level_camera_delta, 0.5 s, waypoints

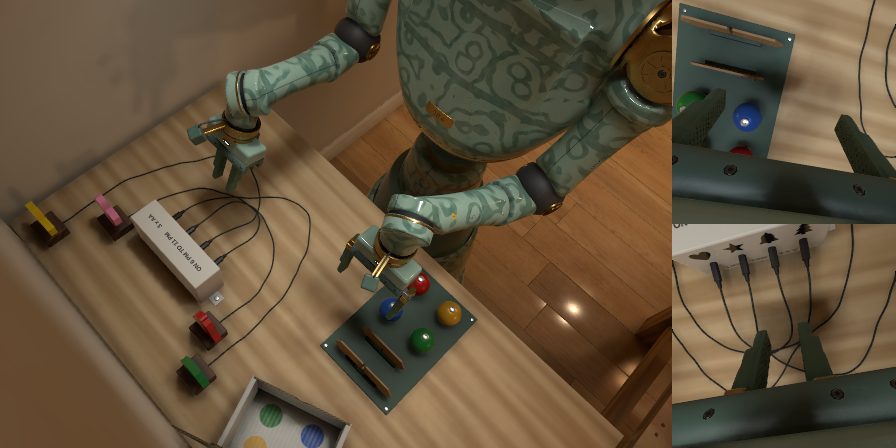R -133 992 577, -25 93 -25, -70 0 71, 29. L 138 980 355, -19 96 -18, -70 0 71, 110. Base. Camera 1126, 7 90 44, 100 -8 0

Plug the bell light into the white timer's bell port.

done
